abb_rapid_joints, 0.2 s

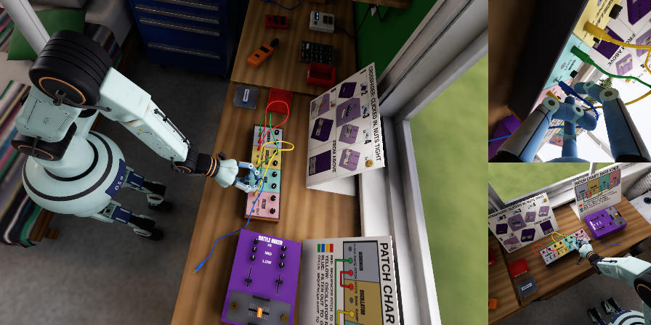R joints -2 27 126 -1 -42 -1, 590 29 976, 87 5 -48, 48 4 87, 26, tips 0 28 102, 14 9 146, -15 9 147. Torso joints 280. Base. Camera 555 -274 1759, -1 43 -90, 98 17 6
MoveAbsJ [-2.4,27.1,125.8,-0.9,-41.6,-0.5], vmax, fine, tool0;
g_MoveTo 25.6;
Set_thumb [0.0,28.5,102.1];
Set_index [14.4,8.5,146.3];
Set_middle [-14.8,8.9,146.7];
Set_torso [280.0];
Set_base [0.0,0.0,0.0];

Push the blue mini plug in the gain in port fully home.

MoveAbsJ [-2.4,27.2,125.8,-0.9,-41.5,-0.5], vmax, fine, tool0;
g_MoveTo 3.6;
Set_thumb [0.0,28.2,101.9];
Set_index [5.5,2.8,145.4];
Set_middle [-4.9,3.0,144.7];
Set_base [0.1,0.1,0.0];
